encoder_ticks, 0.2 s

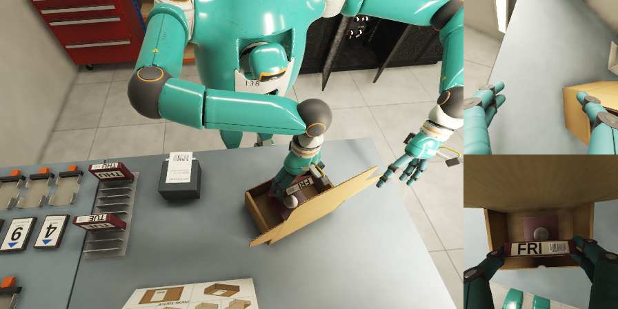R joints 97 39 -81 93 -94 78 -25, 492 -32 156, 16 3 -99, 17 -99 0, 98, tips 0 -59 146, 12 56 147, -12 56 147. L joints 70 73 -69 96 -85 49 -49, 547 250 124, 34 -38 -86, 2 -91 41, 114, tips 0 66 145, 12 -65 147, -12 -65 146. Torso joints 485. Base. Camera 690 -252 717, -52 12 -85, 27 96 -3
3147,2491,1126,3101,984,2939,1758,98,0,-59,146,12,56,147,-12,56,147,2848,2880,1263,3142,1080,2605,1489,114,0,66,145,12,-65,147,-12,-65,146,485,0,0,2048

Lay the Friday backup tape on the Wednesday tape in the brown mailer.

3129,2484,1099,3102,949,2897,1771,83,0,-48,147,12,48,148,-12,47,148,2846,2879,1262,3141,1080,2605,1488,114,0,66,145,12,-65,146,-12,-65,146,485,0,0,2048
